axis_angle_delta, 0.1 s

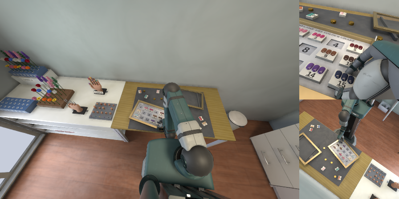R 372 128 35, 16 49 -86, 95 -31 0, 18, tips 15 24 124, 15 69 125, 7 44 63. Base. Camera 11 181 967, 56 6 -83, 11 -99 0

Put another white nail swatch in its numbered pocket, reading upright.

position: 0.0 0.0 0.0; rotation: 0.40 0.14 0.91 0.3; gripper: 0.2; thumb: 0.0 0.5 -0.1; index: 0.0 -0.5 -0.1; middle: 0.0 -0.1 0.1
base: 0.0 0.0 0.0
